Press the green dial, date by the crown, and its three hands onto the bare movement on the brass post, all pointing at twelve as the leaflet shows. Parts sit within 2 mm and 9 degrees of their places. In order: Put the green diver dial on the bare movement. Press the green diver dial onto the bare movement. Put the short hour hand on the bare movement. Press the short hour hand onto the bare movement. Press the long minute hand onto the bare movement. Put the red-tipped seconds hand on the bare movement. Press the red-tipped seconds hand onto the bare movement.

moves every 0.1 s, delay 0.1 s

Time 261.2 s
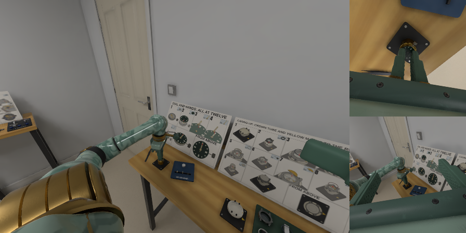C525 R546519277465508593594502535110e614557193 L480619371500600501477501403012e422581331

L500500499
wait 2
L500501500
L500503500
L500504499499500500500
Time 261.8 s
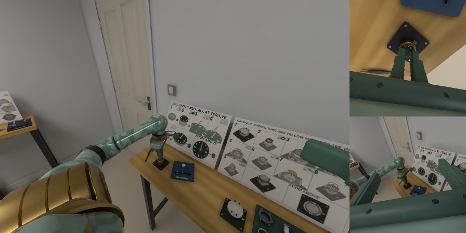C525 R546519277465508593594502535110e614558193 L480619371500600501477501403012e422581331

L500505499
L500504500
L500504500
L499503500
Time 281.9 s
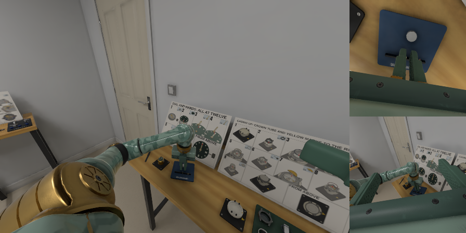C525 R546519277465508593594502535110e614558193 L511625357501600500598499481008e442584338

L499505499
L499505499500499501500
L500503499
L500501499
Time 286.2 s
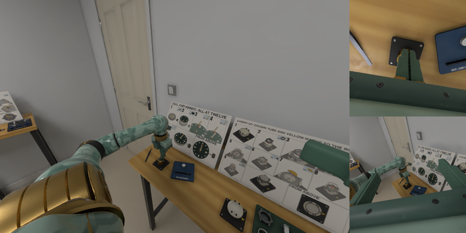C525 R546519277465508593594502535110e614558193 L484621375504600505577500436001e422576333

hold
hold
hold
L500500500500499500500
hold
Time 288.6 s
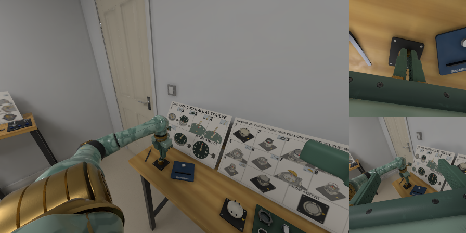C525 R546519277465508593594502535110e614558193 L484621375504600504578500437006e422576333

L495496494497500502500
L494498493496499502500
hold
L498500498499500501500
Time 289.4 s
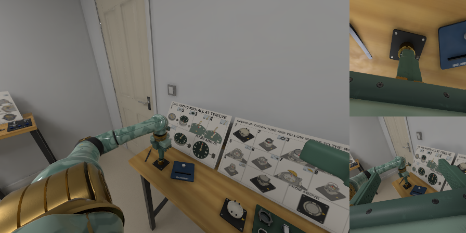C525 R546520277465508593594502535110e614558193 L482620373501600500578499437000e420573334

hold
hold
L500501499
L500502499
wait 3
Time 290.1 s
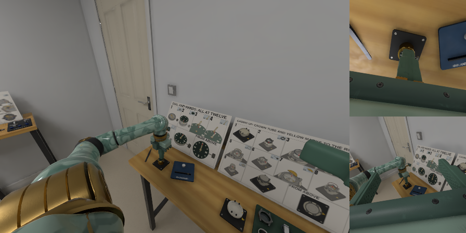C525 R546519277465508593594502535110e614558193 L482621372501600500578499437000e421573334

L500500500500501501500
L500500501501501501500
hold
hold
L499500499
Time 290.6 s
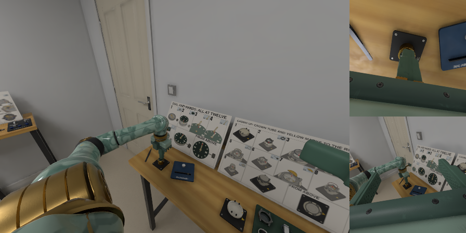C525 R546520277465508593594502535110e613558193 L482621373500600500577500437000e421573334

hold
hold
L500500500
hold
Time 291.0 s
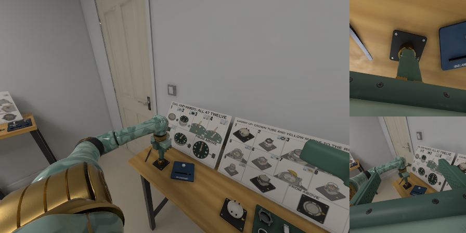C525 R546519277465508593594502535110e614558193 L482621373500600500577500437000e421573334

hold
L500501499
hold
L500502500
hold
L500502500
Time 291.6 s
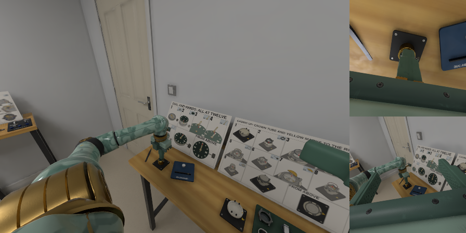C525 R546519277465508593594502535110e614558193 L482621373500600500577500437000e421574334

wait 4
L500499500
L500497500
L501495501
L502494503
L504495505
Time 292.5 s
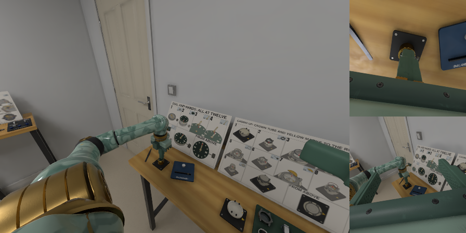C525 R546519277465508593594502535110e614558193 L482620373500600500577500437000e421573334

L506495507
hold
L502498502
hold
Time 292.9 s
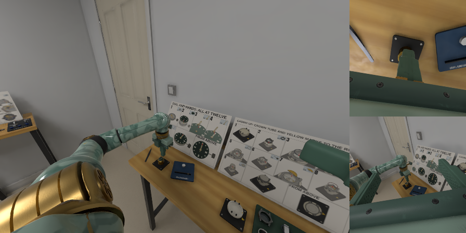C525 R546520277465508593594502535110e613558193 L484619375500600500577500437000e423573336

hold
L501494499501500499509e500500500
L505489497503498498500
L519487491510492495500
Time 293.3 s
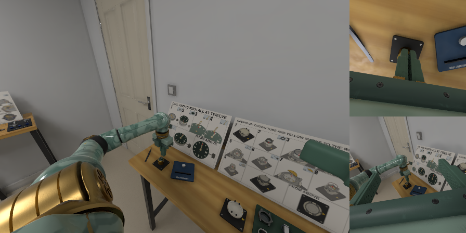C525 R546519277465508593594502535110e614558193 L484618375501600501578500437008e423573336

L535489485517486491500e501509497
L546493479516482490500e513517500
L549499475508480491500e527520505
L548508472495480497500e542518511
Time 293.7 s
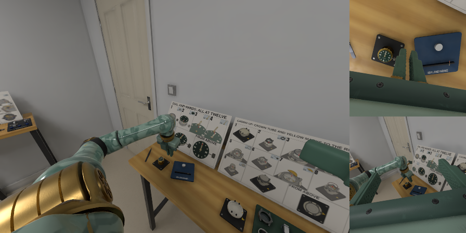C525 R546519277465508593594502535110e614558193 L497614370509598520588502452008e425576336

L543516470485482502500e550515513
L534519475483486505500e546512509
L524520480485490505500
L512517489491494503500
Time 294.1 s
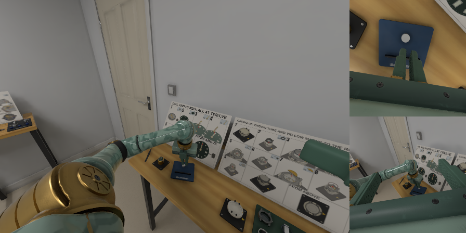C525 R546519277465508593594502535110e613558193 L514619358504600508597498476008e443582340

L504513496
L500507499
hold
hold
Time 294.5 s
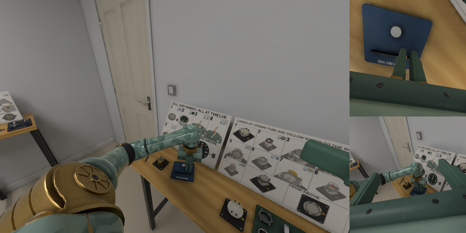C525 R546519277465508593594502535110e614558193 L518625355500600500598499481008e448585339

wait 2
L500502500
L500505499
L499505499
L499503499
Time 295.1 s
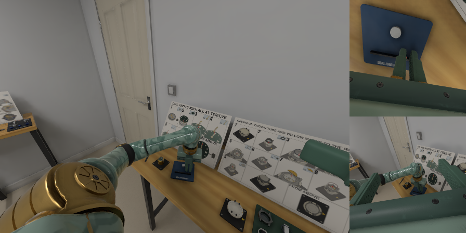C525 R546519277465508593594502535110e614558193 L518626355501600500598499481008e448585339

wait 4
L500500499
hold
hold
hold
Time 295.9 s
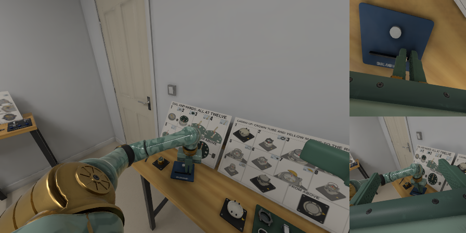C525 R546519277465508593594502535110e614558193 L518627355501600500598499481008e448586339

hold
L500499500
hold
hold
hold
hold
L500499499500500500497
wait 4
L499498500
L499496500
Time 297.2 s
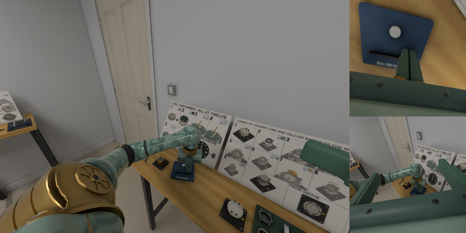C525 R546519277465508593594502535110e614558193 L518627355501600500598499481001e448586339

L500488500
L500483500
L500486500
hold
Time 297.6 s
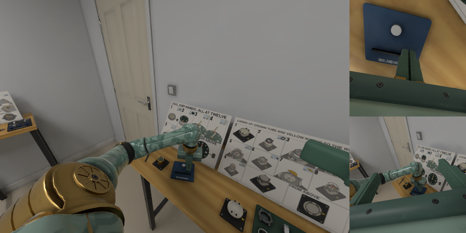C525 R546519277465508593594502535110e614558193 L518622355501600500598499481001e448583340

hold
hold
L499494500501500500500
L496488502503502499500
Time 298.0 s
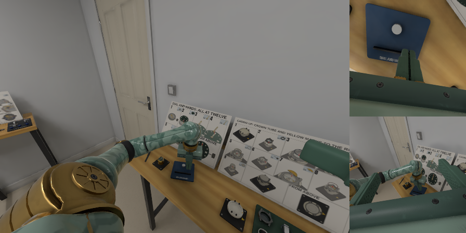C525 R546519277465508593594502535110e614558193 L518621355501600500598499481001e448582341

L483485512510507496500e478497497
L469486522517512494500e458498490
L458488527519516495500e447492485
L454490528516518497500e445484483
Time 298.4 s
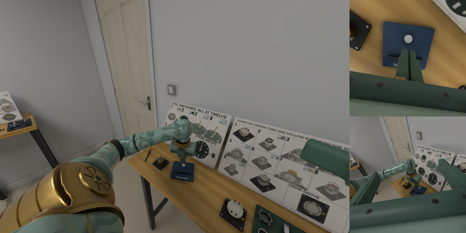C525 R546519277465508593593502535110e613558193 L509615361508598516595497469001e439580339

L453497526506519502500e454481485
L454504523495519506500e470484489
L460510518489516507500e484491493
L467513513488513506500e492497496
